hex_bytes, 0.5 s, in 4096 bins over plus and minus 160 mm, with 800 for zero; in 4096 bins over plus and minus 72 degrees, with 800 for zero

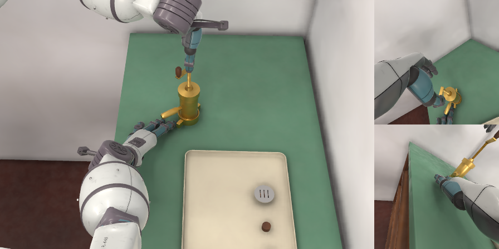R -113 1175 831, 10 98 17, 53 -19 83, 35, tips 73 128 92, 37 177 120, 6 190 125. L 14 878 960, 1 100 -1, -6 -1 -100, 74, tips 22 -11 153, 30 -105 155, 5 -106 155. Base. Camera 1937, 0 77 63, 100 -1 0

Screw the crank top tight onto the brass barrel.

800800800800800800BB48008008008008008008008008007F77E49C67FB80345E5EF800800800800800800800800800800800800
